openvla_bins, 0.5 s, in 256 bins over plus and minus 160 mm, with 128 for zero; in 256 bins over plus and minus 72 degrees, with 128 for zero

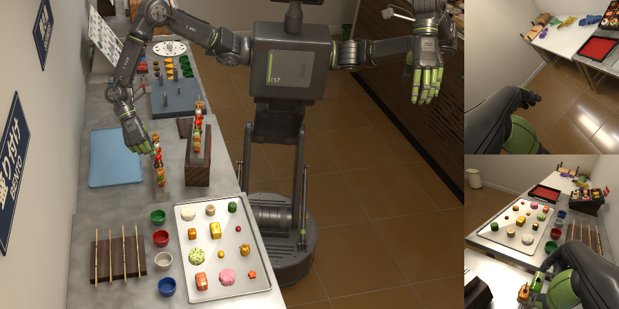R -272 -12 1534, 38 66 65, 22 62 -75, 17, tips 15 23 124, 15 67 125, 7 43 69, -10 41 61, -21 40 55. L 483 -180 1217, -3 78 63, 5 -63 78, 96, tips 15 12 123, 21 -106 124, 4 -106 125, -13 -107 122, -28 -104 102. Base. Camera 1161, 3 -78 -63

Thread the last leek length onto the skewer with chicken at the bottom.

142 133 133 128 127 127 7 128 128 128 128 128 128 128 128 128 128 128 128 128 128 128 128 128 128 128 128 128 255 128 128 128 128 128 128 128 128 128 128 128 128 128 128 128 128 128 128
